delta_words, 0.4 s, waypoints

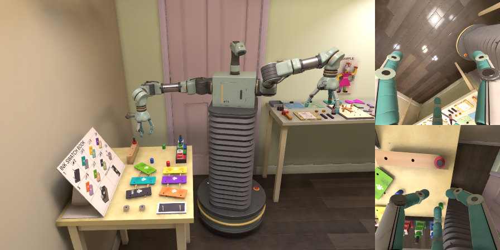R -291 654 1422, 1 100 0, 45 0 89, 40, tips 0 -28 147, 24 14 146, -24 15 146. L 674 441 1217, 0 100 0, -97 0 25, 142, tips 0 82 147, 71 -41 147, -71 -41 147. Base. Camera 777, -1 39 92, 100 4 0

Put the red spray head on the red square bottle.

R left 69 down 8 away 1 ccw 38 open 1i501500500m500501500 L right 0 tipaway 0 B500500500
